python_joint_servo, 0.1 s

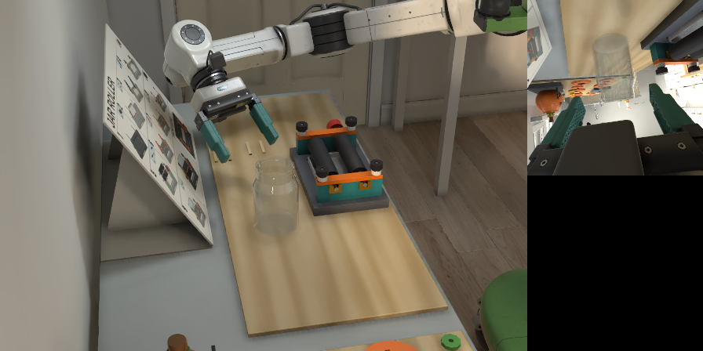R joints 35 71 -78 66 -57 93 -90, 833 142 137, -42 71 -57, -86 -52 0, 93. Torso joints 326. Base. Camera 884 1283 796, -6 -84 -54, -100 8 -3
arm.servo_j([0.611, 1.237, -1.367, 1.149, -0.989, 1.630, -1.567])
arm.gripper.move(0.093)
torso.move(0.326)
base.move(0.000, 0.000, 0.000)

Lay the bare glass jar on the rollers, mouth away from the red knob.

arm.servo_j([0.611, 1.222, -1.378, 1.140, -1.005, 1.623, -1.585])
